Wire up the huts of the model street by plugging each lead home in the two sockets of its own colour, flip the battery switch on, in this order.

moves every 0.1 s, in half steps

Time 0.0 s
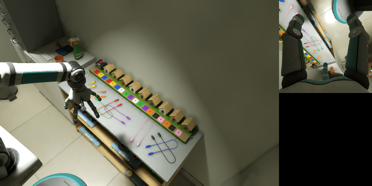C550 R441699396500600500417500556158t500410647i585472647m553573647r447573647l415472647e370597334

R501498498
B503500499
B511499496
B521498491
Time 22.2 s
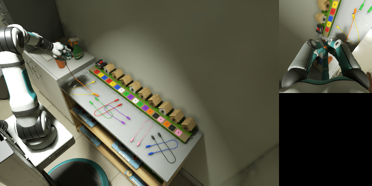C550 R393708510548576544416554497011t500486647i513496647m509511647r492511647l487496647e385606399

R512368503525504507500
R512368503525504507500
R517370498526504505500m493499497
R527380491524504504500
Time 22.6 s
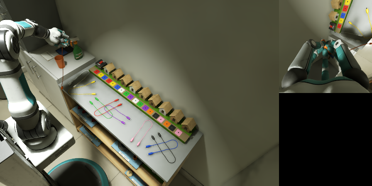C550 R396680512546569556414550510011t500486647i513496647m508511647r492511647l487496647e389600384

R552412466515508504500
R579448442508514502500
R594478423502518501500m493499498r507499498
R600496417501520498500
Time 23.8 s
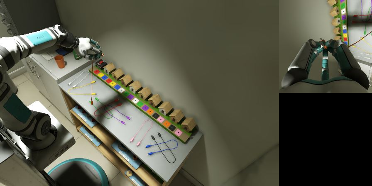C550 R455670465561571536425538554011t500486647i513496647m508511647r492511647l487496647e392597348

R603504415510540523500m492500497
R605506414514542524500
R605508414518544525500
R603508413520546526500r508499497
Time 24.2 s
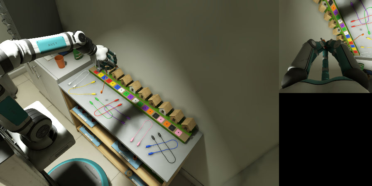C550 R477672447556579526439518577011t500486647i513496647m508511647r492511647l487496647e387597349

R600518417522544526500
R595534420524544527500
R582562431525542531500r509499497
R567588441522538535500
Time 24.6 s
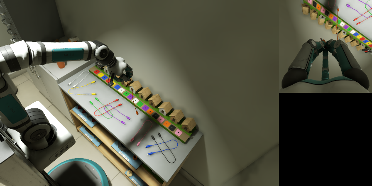C550 R496679431546586524466492594011t500486647i513496647m508511647r492511647l487496647e390596357

R557606449522534535500
R551614455522534533500m492499497
R546618458521536532500
R546618460521536530500
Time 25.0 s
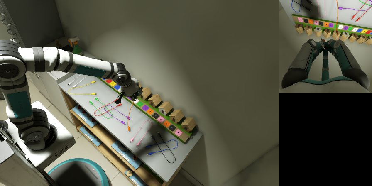C550 R507704421530591529495471596011t500486647i513496647m508511647r492511647l487496647e407597366

R547618463522536526500
R546618465521536524500m491499497
R546618465517534523500
R548618465515534521500r509498496
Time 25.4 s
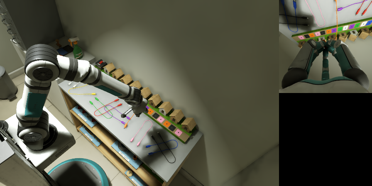C550 R517729414520591536526460588011t500486647i513496647m508511647r492511647l487496647e431605371

R553616471514532516500
R559608478514530510500
R573594496512524503500
R589578517511516499500
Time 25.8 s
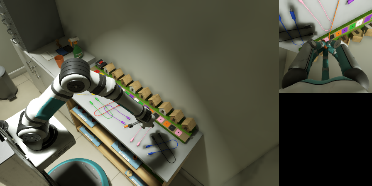C550 R531753410520589540548455575011t500486647i513496647m508511647r492511647l487496647e453619372

R601566533508510492500
R604558544507506489500m491499496r509498496
R593556549505500489500
R576558551505496489500
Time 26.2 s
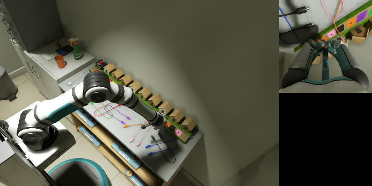C550 R552768418526586544549449571011t500486647i513496647m508511646r492511646l487496647e469638376

R553552549503496490500m491499497
R535542540502496494500
R516520525
R504504509r509498497
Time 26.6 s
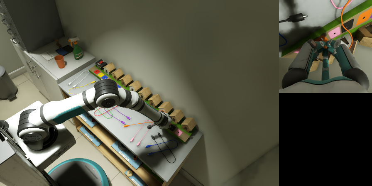C550 R561778426528585546546447571011t500486647i513496647m508511646r492511646l487496647e474651380

hold
hold
hold
Rm490499497
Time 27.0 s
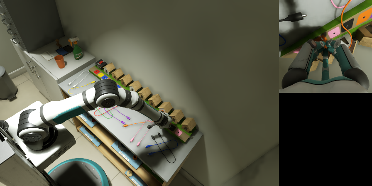C550 R561777426528584546545446571011t500486647i513496647m508511647r492511647l487496647e474651380

R498496501
R495496503r509497496
hold
hold
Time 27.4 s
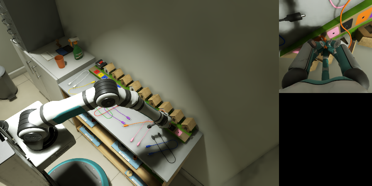C550 R560777427528584546545446571011t500486647i513496647m508511647r492511647l487496647e474651381

hold
R512498501499498498500
R526500503r509497495
R524502504499498498500
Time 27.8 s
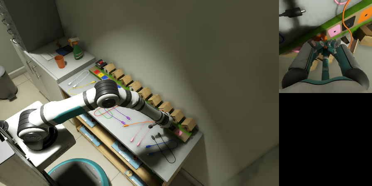C550 R563777427529584546544446572011t500486647i513496647m508511647r492511647l487496647e475653381

R514506504
R507504506m491499496
R503504505502500499500
R498502499510500494500r510498496
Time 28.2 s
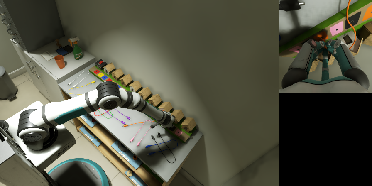C550 R566779428529584546543446572010t500486647i513496647m508510646r492510646l487496647e476656381

R496502493520500489500
R493502488527500484500
R493504488530500481500
R493506488528500480500
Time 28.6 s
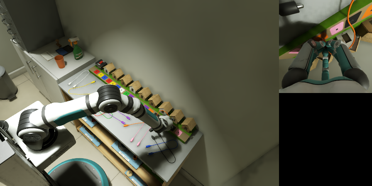C550 R565779427537572559537430561011t500486647i513496647m508511646r492511646l487496647e477657377

R493506488525500482500m491500497
R493506488517500490500
R492506492505500497500
R493504496498500501500
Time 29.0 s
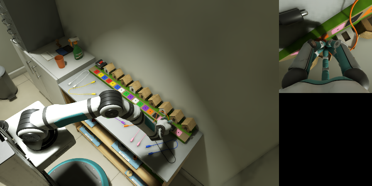C550 R564780425542561567531421552011t500486647i513496647m508512647r492511647l487496647e479659374

Rm491498497
hold
hold
R496504499495500503500
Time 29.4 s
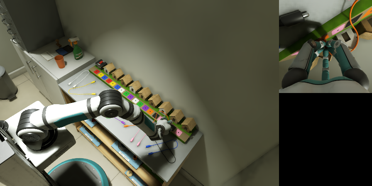C550 R564781425542562567532421553012t500486647i513496647m508512647r492512647l487496647e479659374

R494508498491500504500m491497496
R494510500490500506500
R494512500492500506500m491496496
R496514499495500505500m491495495
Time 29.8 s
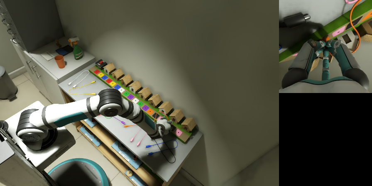C550 R564782424540566563534425557013t500486647i513496647m508513647r492513647l487496647e478659375

R496516499r510495496
R498512501m490494495r509494495
R497512503m490492494r509493495
Rr509492494
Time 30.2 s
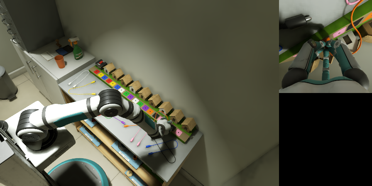C550 R564782425540566563534425557014t500486647i513496647m508514648r492514647l487496647e479659375

Rm490491494r509492494
Rr509491494
Rm490490493
R498510501t500499500i502500500m491492493r508492494l498500500
R498504501500500500500t500495500i505499500m494495494r505496495l495499500
R499496502502500499500t500492500i508497500m496499494r503499495l492498500
R498494501505500497500m497500495r502501495
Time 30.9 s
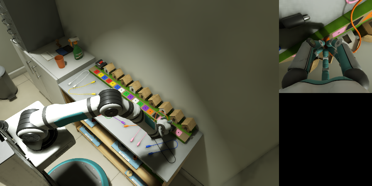C550 R564782425541565564533424556015t500482647i516495646m508512645r492512645l484495646e479659375

R498492499505500497500m498502496r501503497
Rm499503499r500504499
R498494499i501500500m500504500r500504500
Rm502504502r498504502
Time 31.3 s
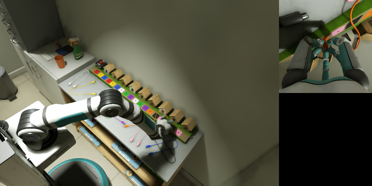C550 R564781425541563565533423554020t500478647i521493647m508514642r492515642l479494647e479659374

Rm503504502r497503503
Rm503504503r496502504
R495494497m503503503
R485482478501504502500m503501502
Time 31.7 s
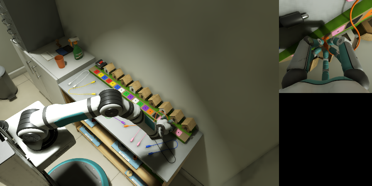C550 R564781425541563565533423554027t500478647i521493647m511518645r488518646l479494647e479659374

R474468456505510512500r499500500
R468462442517520529500m501499501
R471464439527528546500
R477472446534532559500
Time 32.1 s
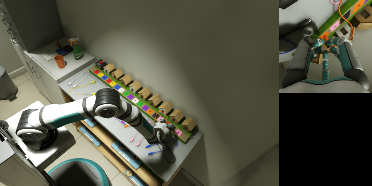C550 R558774414538564567554426540028t500478647i521493647m513518647r487518646l479494647e476651367

R486480457535534563500
R490488466531532564500
R495490472526530565500
R496490474522528566500
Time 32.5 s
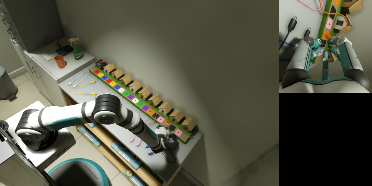C550 R556771407525562574589455508028t500478647i521493647m513518647r487518646l479494647e477652360

R498490475517528569500
R500490477511526569500
R504492478507526568500
R503494480501526568500
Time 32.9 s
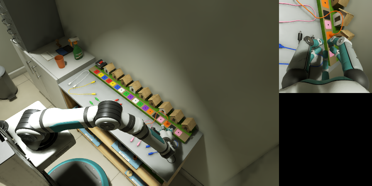C550 R556770402508564577599503487028t500478647i521493647m513518647r487518646l479494647e479657357

R505494483493528566500
R506494485485528564500
R507498487481530565500
R509500490474532561500
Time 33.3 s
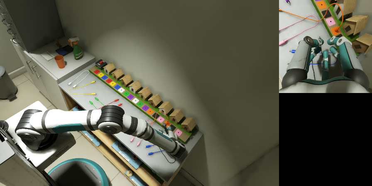C550 R557769398491570570582546465027t500478647i521493647m513518647r487518646l479494647e481665357

R509504490468534558500
R506506491465534553500
R506510493466534545500
R502516499471526532500
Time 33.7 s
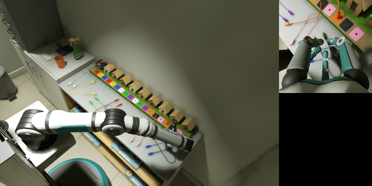C550 R559772396477580556549559436028t500478647i521493647m513518647r487518646l479494647e483674360

R497522503480516520500
R495516503
R498504501498502501500
hold
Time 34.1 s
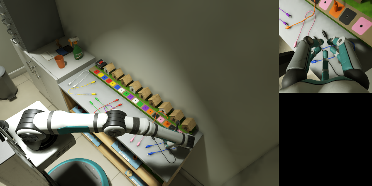C550 R559775396473582550538557427028t500478647i521493647m513518647r487518646l479494647e483680362

hold
R485518527
R472538553
R469548554
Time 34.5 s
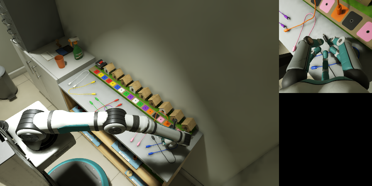C550 R555781403473582550538557427027t500478647i521493647m513518647r487518646l479494647e483679365

R478546538
R486542521502498501500
R491532510
R495520503
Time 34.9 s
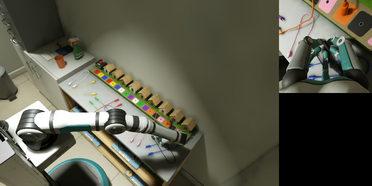C550 R553789407472582551539558428027t500478647i521493647m513518647r487518646l479494647e483685368

R498510501
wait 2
Rm501502501r500502501
hold
Rt500502500i498501500m500500501r501501501l502500500
Rt500505500i495502500m498497501r503498501l505501500
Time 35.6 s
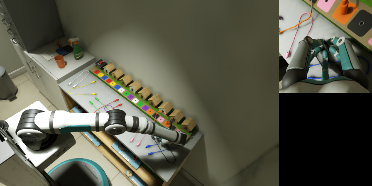C550 R553790407473582551539558428024t500479647i520493647m512516646r487516646l480494647e483686368

Rt500505500
Rt500506500i495502500m497497501r503498501l505502500
Ri495501500m497497500r503497500l505502500
Rt500502498i496501498m497497498r503498498l504501498
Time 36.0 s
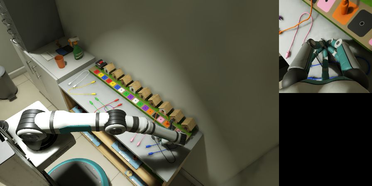C550 R553790407473582551539558428014t500486647i514495647m509512647r490512647l486495647e483686368

Rt500502498i495501497m496496497r504497497l505501497
Rt500501500i499500500m498499500r502499500l501500500
Rr502499501
Rr503499501
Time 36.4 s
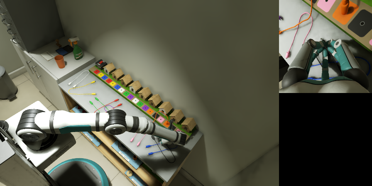C550 R553790407473582551539558428012t500486646i513495646m509511647r490511647l487496646e483686368

hold
Rm497500499r504499500
hold
Rr504500499
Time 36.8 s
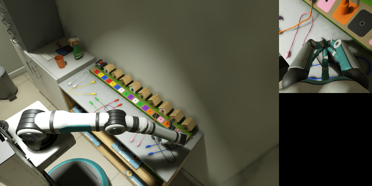C550 R553790407473582551539558428012t500487647i513495647m509511647r491510648l487496647e483686368

Rm496500498
Rr504500498
R498496499
R498486499m495500499r504500498
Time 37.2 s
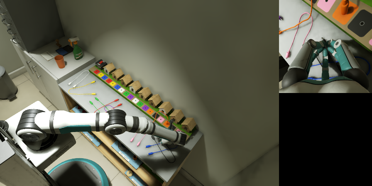C550 R553790407472582551539558428012t500487647i513495647m509511647r491511647l487496647e483686368

R496472499501500498500
R496452499502498494500
R496440499505488487500m495499498r505499498
R496440499512470470500
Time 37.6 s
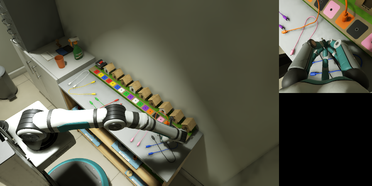C550 R553780407476582552548557433012t500487647i513495647m509511647r491511647l487496647e483676368

R494450498517454453500m494499498
R496462499517446442500r506499498
R498472499514442440500m494499498
R502480501508440436500
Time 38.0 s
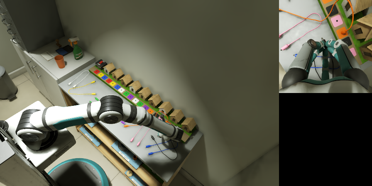C550 R554773407489584554588533466012t500487647i513495647m509511647r491511647l487496647e480660367

R503482503505438435500r506499497
R507486506500436436500
R510490509496436435500m494499497r507499497
R515492512491436433500
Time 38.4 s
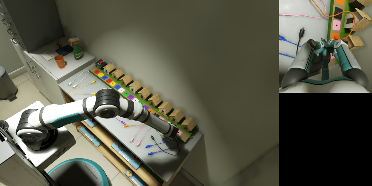C550 R556771408505585552599487511012t500487647i513495647m509511647r491511646l487496647e477651368

R519494515486436434500m493499497
R524494519482434435500
R527500524479436439500m493499498
R533506531479440445500r508499498
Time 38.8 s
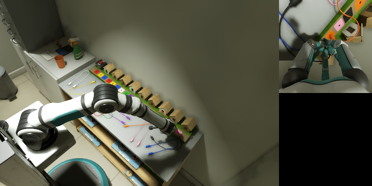C550 R563771413522586547568452556012t500487647i513495647m509511647r491511646l487496647e475648372

R536516534481450454500
R532524535487468470500
R522526528494484484500m492498497r508498498
R509514515
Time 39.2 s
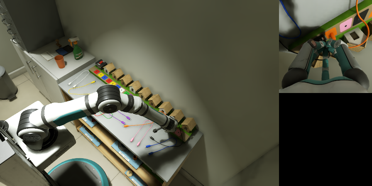C550 R569776419528584546544446572012t500487647i513495647m509511647r492511647l487496647e477655376

R501502504r508498497
hold
Rm491498497
hold
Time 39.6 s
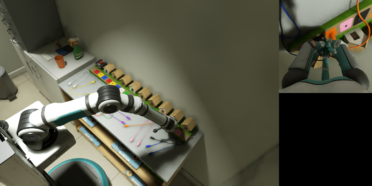C550 R569777420528584546544446572011t500487647i513495647m509511647r492511647l487496647e477655376

R502498499499500498500
R513500499494496490500r508499496
R522504502493494488500m491498496
R518506503496496491500
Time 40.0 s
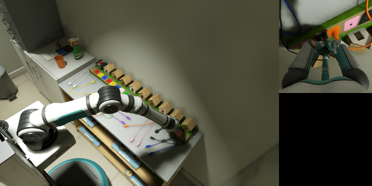C550 R573777420532584544539446575011t500487647i513495647m508511647r492511647l487496647e477657377

R512506503
R505504503m491499496
R501502504502500499500
R498500499512500493500r509499497
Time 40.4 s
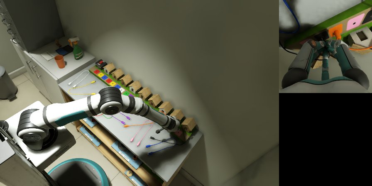C550 R575779421533583545538444574011t500487647i513495647m508511646r492510646l487496647e478659377

R496502493522500487500m490499497
R493504488527500484500
R493504488528500480500
R493506488528500480500r509499497
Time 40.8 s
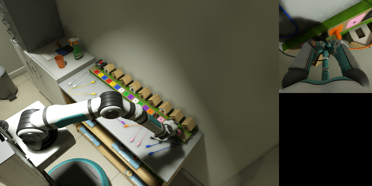C550 R574779419543568559530427562012t500487647i513495647m508511647r491511647l487496647e479660373

R491506487525500484500
R490506489r510499496
R491506494501500498500
R494506498m491497495
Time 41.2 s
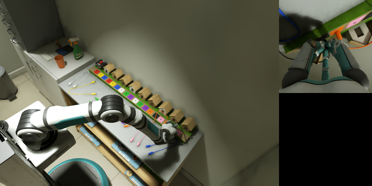C550 R573780417546561564526421556013t500487647i513495647m508513647r491512647l487496647e480663370

Rm491496495r511498496
Rm491495495r511497496
hold
Rm491494495r511496495
R494504500497500503500
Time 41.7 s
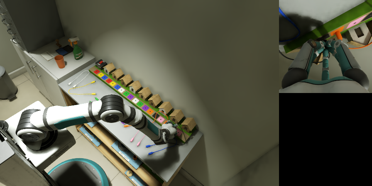C550 R573780417546561564526421556013t500487647i513495647m508513647r491512647l487496647e480663370

R494508500495500505500m490493495
Rr511496495
Rm490492495r512496495
Rm490492494
Rm490491494
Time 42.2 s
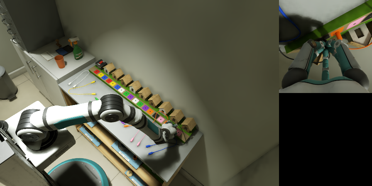C550 R573781417545563563527423557013t500487647i513495647m508513648r491512647l487496647e480662370

Rm490491493r512495494
R496508501495500503500
R494512500493500504500m490491493
R494514500493500504500m490491493r512495494
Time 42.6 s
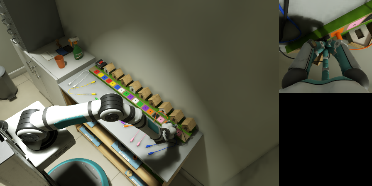C550 R572781417545565562528424559012t500487647i513495647m508512647r492511647l487496647e480662370

R494516500493500504500m490490493
R494518500
R495522503
hold
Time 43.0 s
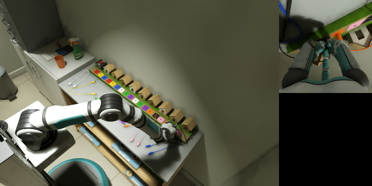C550 R572781416545566561529425560013t500487647i513495647m508513647r491512647l487496647e480662371

R497522505m490488492r513494493
hold
R497520505
Rm490487492
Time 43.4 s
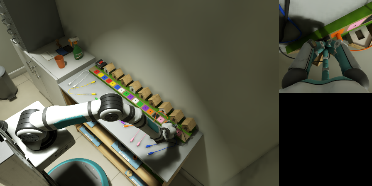C550 R572781417545566561529425560012t500487647i513495647m508513647r492512647l487496647e480662371

hold
hold
R496520501m490487491r513494493
R494522498
Rm489486491
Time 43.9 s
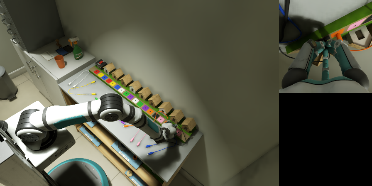C550 R572781417545565561528425560012t500487647i513495647m508512647r492511646l487496647e480662371

R496522501r513493493
R497520503
R497520505
R498522508m489485491
Rr513493494
